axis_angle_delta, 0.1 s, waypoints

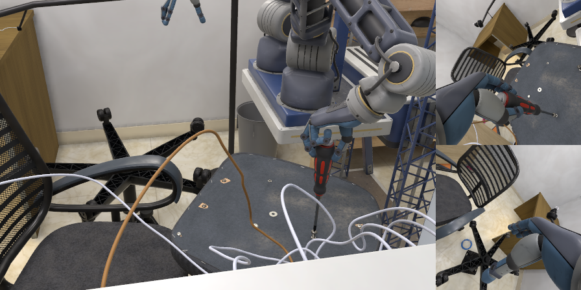R 521 8 951, 0 0 -100, 100 0 0, 81, tips 13 -10 103, 18 89 104, 3 90 105, -11 90 102. L 336 579 862, 4 -2 -100, -73 68 -4, 21, tips 12 -20 104, 19 -53 105, 5 -55 105, -8 -36 47. Camera 650 1224 1289, -16 -84 -51, -98 18 1

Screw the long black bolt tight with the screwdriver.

right position: 0.0 0.0 0.0; rotation: -0.25 -0.97 0.03 0.1
left position: 0.0 0.0 0.0; rotation: 0.00 -0.01 -1.00 29.0; gripper: 0.6; thumb: 0.1 -2.1 -0.7; index: -0.1 0.5 -0.1; middle: 0.0 1.5 -0.7; ring: 0.0 0.1 0.1
